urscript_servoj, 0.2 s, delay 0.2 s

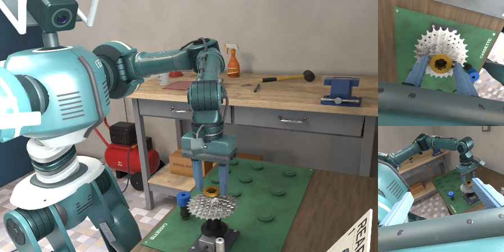R joints 13 42 53 128 -48 98 -12, 266 -289 389, 32 93 -19, 94 -34 -6, 110. L joints 98 5 -101 75 100 -82 157, 489 -33 151, 1 -1 -100, -100 2 -1, 49. Torso joints 433. Base. Camera 792 -633 536, -47 82 -33, 88 48 -7
servoj([0.2232, 0.7407, 0.9218, 2.2363, -0.8373, 1.7135, -0.2180]) # right
rq_move(0) # right
servoj([1.7138, 0.0910, -1.7604, 1.3059, 1.7513, -1.4316, 2.7448]) # left
rq_move(142) # left
set_torso([0.433])
set_base([0.000, 0.000, 0.0000])

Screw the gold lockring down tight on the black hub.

servoj([1.7119, 0.0918, -1.7599, 1.3034, 1.7509, -1.4315, 2.7422]) # left
rq_move(234) # left
set_base([0.000, 0.000, 0.0001])
